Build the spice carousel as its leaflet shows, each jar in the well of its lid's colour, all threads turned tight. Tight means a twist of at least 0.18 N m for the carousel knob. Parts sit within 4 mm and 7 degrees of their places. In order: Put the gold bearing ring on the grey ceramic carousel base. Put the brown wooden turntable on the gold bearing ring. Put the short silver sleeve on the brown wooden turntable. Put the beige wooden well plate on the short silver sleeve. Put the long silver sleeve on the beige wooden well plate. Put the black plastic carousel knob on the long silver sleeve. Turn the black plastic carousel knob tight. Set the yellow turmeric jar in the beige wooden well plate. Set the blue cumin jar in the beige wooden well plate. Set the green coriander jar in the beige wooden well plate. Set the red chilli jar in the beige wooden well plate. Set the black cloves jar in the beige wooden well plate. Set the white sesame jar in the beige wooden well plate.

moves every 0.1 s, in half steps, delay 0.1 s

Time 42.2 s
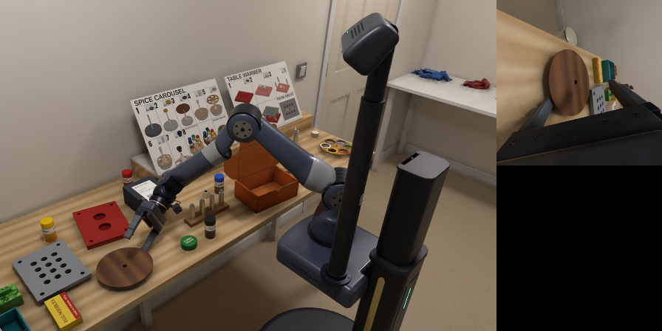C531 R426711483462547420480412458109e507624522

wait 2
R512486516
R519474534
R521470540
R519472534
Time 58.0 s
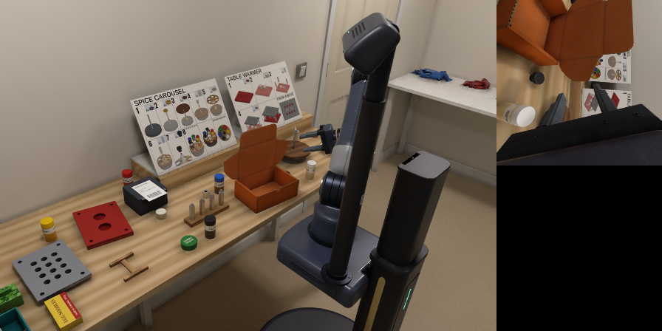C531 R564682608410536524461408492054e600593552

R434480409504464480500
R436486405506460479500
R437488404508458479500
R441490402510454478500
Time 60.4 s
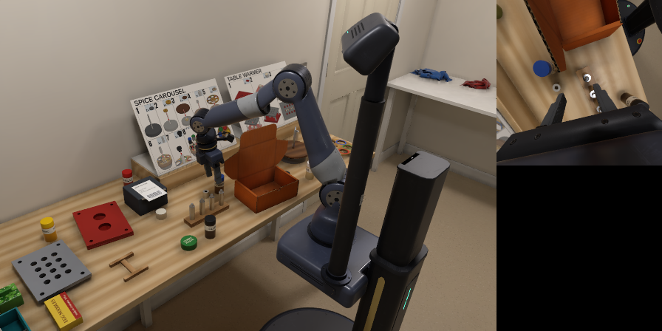C531 R479698558516598507560496420054e540595529

R459574557521486487500
R481566548516490488500
R496554538512492489500
R504528523
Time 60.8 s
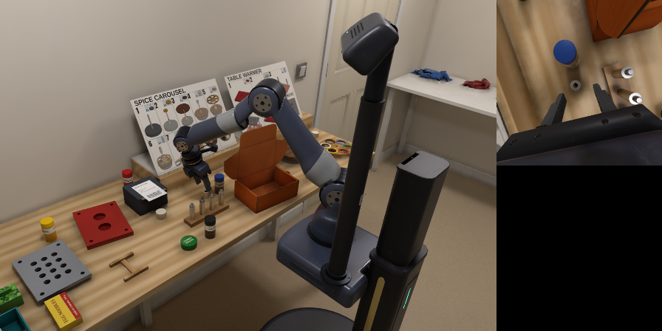C531 R471713569524595521567500426054e523608533

R505508509
hold
hold
hold
hold
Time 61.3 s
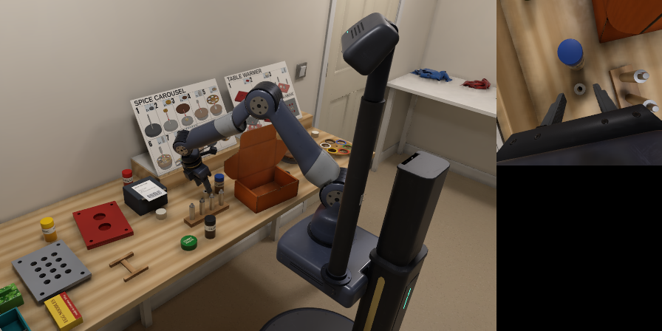C531 R471716571525594523568500427054e521611534

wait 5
R504498502
hold
hold
hold
R506516500502500499486
R506532500
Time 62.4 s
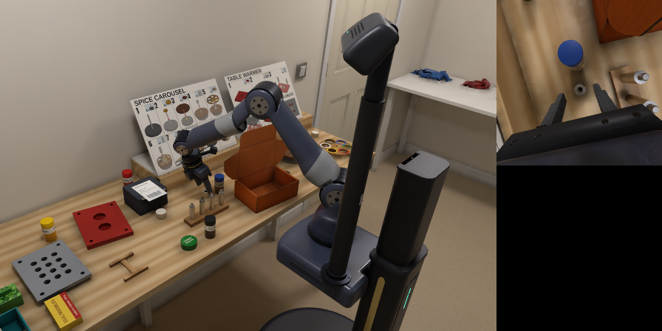C531 R471716571525594523568500426054e521610535

R506534500500502500500
R504528499
R503516500
hold
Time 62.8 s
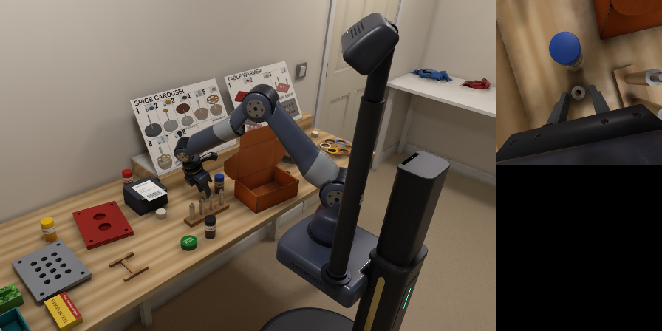C531 R472723571526594523567500426040e518614536

R503498500
hold
hold
R503498500500500500471
hold
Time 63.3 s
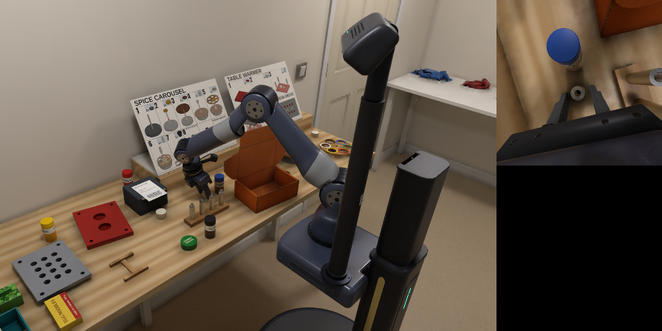C531 R472723571526594523567500426040e518614536

hold
hold
hold
hold
R503494500
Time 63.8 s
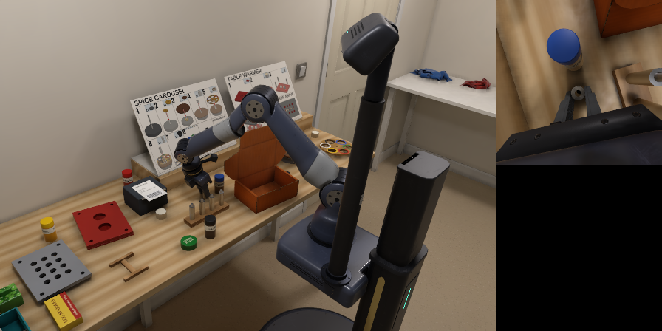C531 R472723571526594523567500426023e518614536

R500472500
R498444501
R495416507
R494402511498500501500
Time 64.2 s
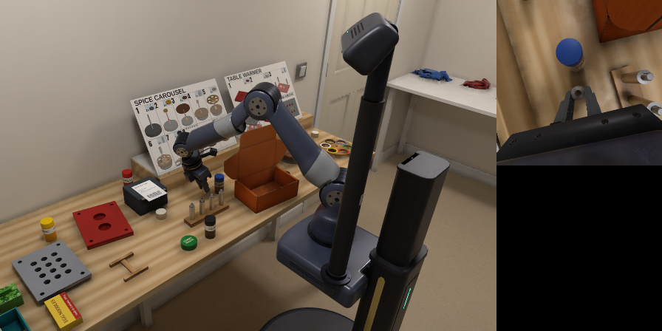C531 R471715571526594523567500426023e520611535

R489398512
R488396513
R488398513
R488402513
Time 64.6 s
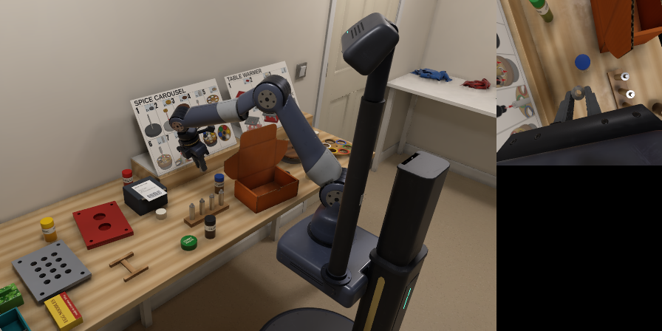C531 R469692574525594523567500426023e526605534

R491418511
R494440508
R497468505
hold
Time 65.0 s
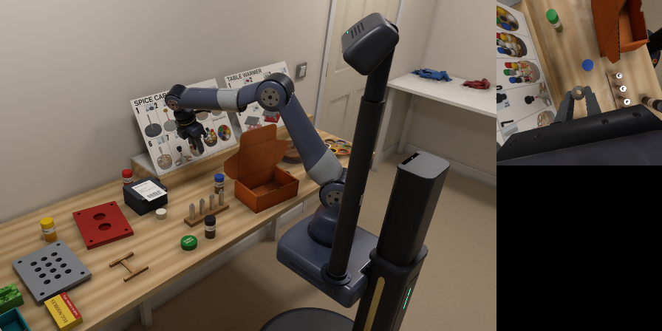C531 R466677576525594523567500426023e528603533

hold
R503498500501498502500
hold
hold
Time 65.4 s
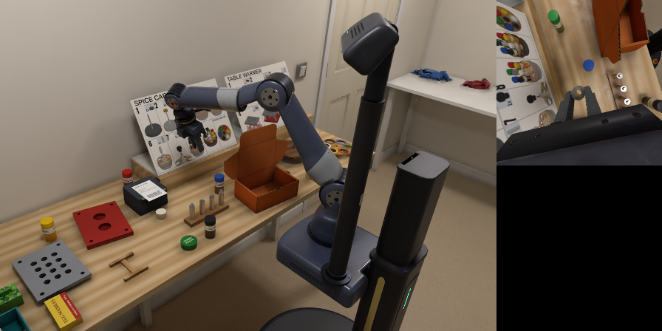C531 R466676576525594523568500426023e529603533

hold
B500496500
B499488500
B498479500
R507498502 B497472500
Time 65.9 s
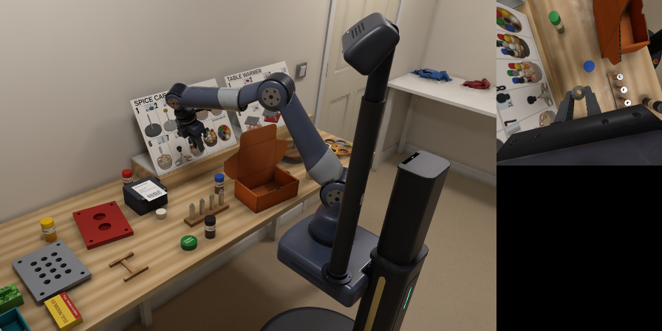C531 R467676577525594524568500427023e530603535

B497464500
B497457500
B496451500
B495446500
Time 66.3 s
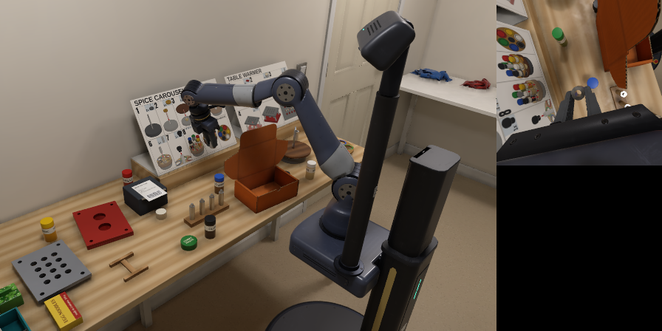C531 R478676586525594524568501427023e543603545

B495440500
B495436500
B494433501
B494433500
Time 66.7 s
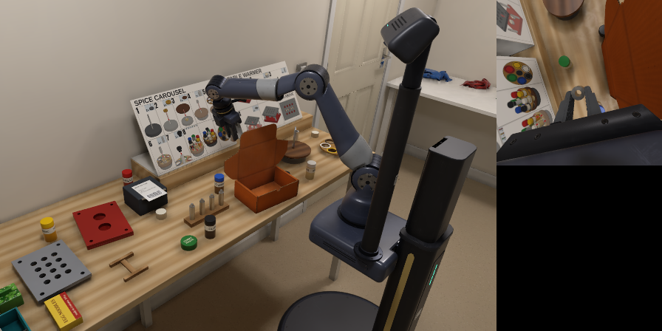C531 R497676602525594524568501427023e563603561

B494432500
B494431500
B494432500
B494435500
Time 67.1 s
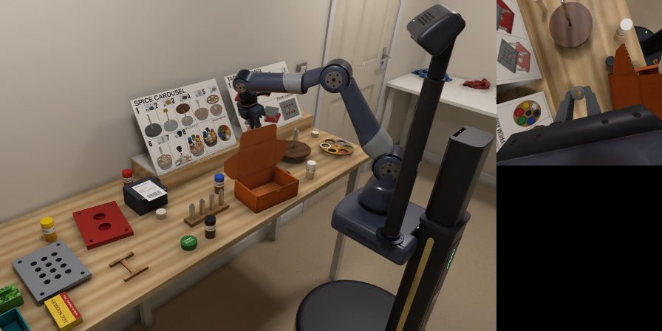C531 R523676623525594524568500427023e586603580

B495439500
B495443500
B496447501
B496454501
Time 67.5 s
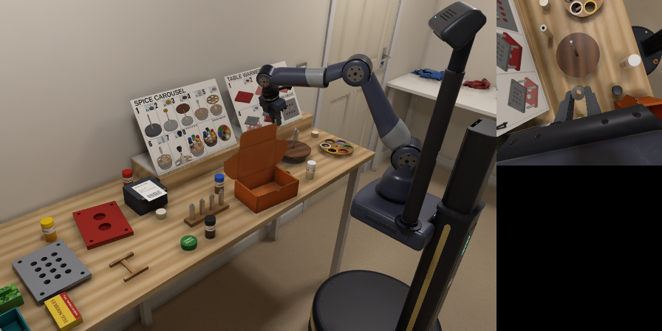C531 R544676641525594524568500427023e607603598

B497461500
B497468500
B498476500
B498484500
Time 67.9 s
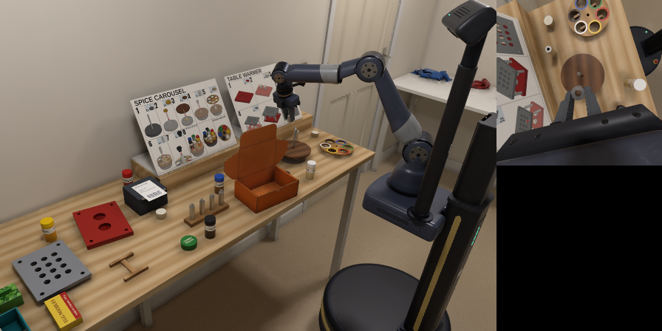C531 R558676653525594523568500427023e621603610

B499493500
hold
hold
hold
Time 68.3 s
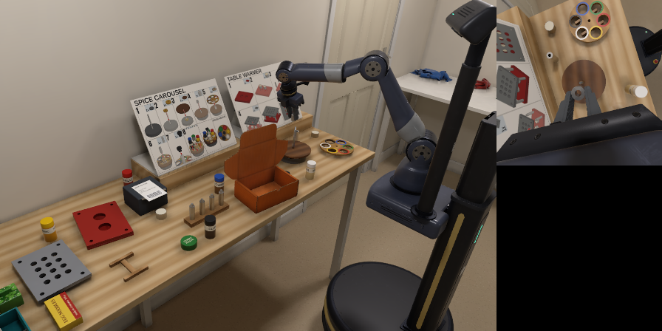C531 R561676655525594524568501427023e624603612

hold
R504508502
R503518503500502500500
R501514502
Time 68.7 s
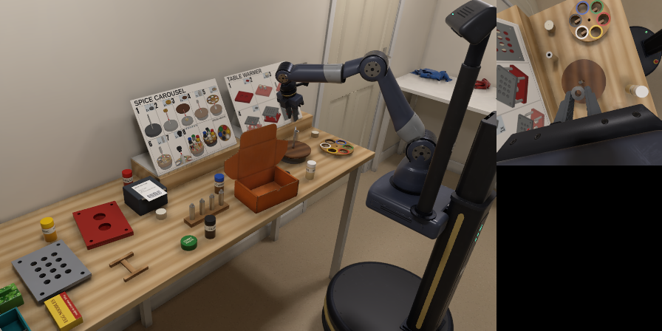C531 R561677655525594524568500427023e624603612

hold
R503498500
hold
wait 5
R517512507499500498500
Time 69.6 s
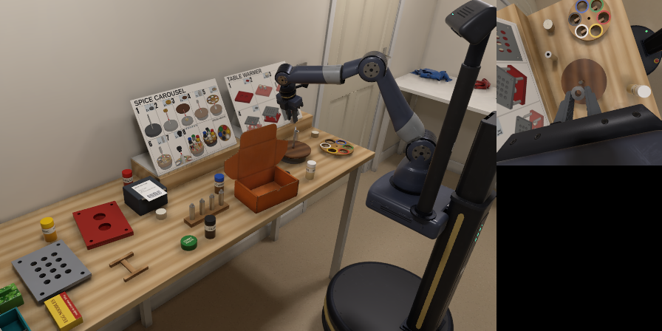C531 R561679655525594523567500426023e623604613

R530526513500500497500
R523524511
R510516502
R503516500
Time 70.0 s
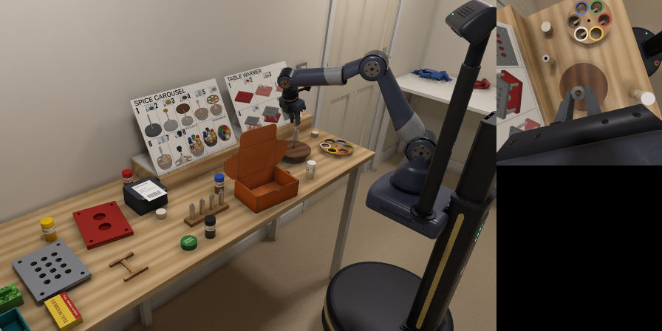C531 R565684657526594523567500426023e624603614

R503520500
R503520500
R503524500
R502540499
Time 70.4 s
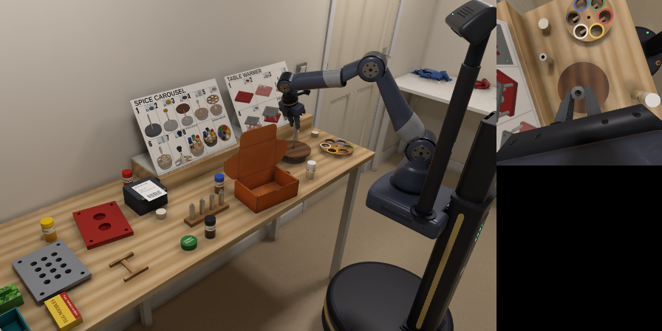C531 R565688657526594524567500426023e623604614

R503554500
R503558500
R503560500
R502560499
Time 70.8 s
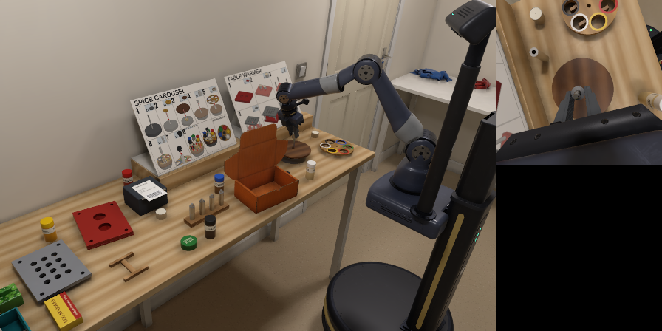C531 R565699657527594523567499426023e620607615

R502558499
R503540500
R503522500
R503506500
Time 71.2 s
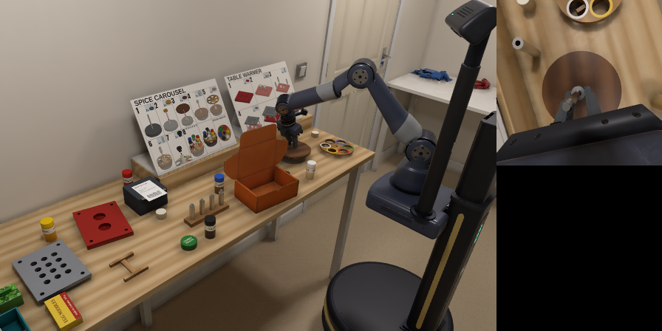C531 R565711657527593524567499426023e616612617

hold
hold
R503500500500500500540
R503500500500500500540
R502498499500500500540
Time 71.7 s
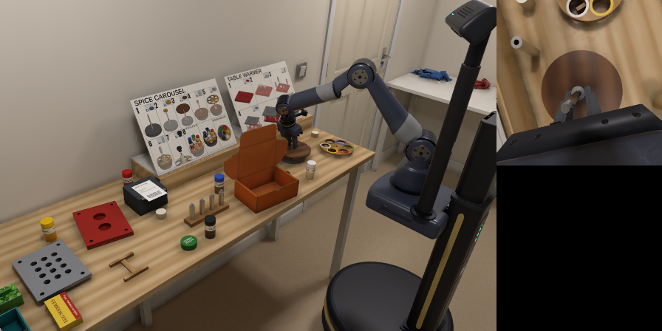C531 R565712657526594524567500426023e616612617

R502498499500500500540
R503498500500500500540
R503498500500500500536
hold
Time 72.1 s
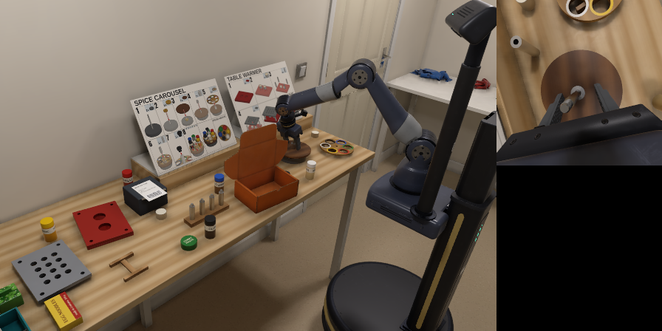C531 R565712657527593524567500426063e616612617

hold
hold
hold
hold
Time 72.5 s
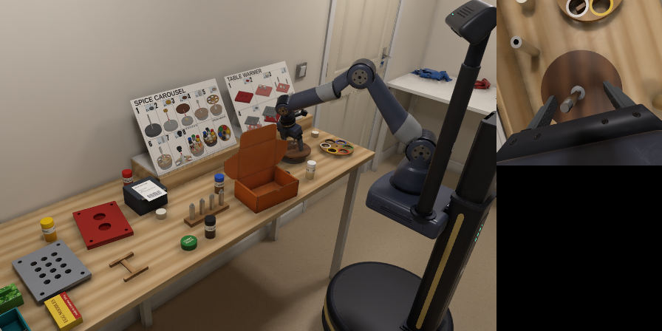C531 R565712657527593524567500426090e616612617

hold
R500486497
R492464491
R499452493498508501500
R523452502497522505500
R553464515495536510500
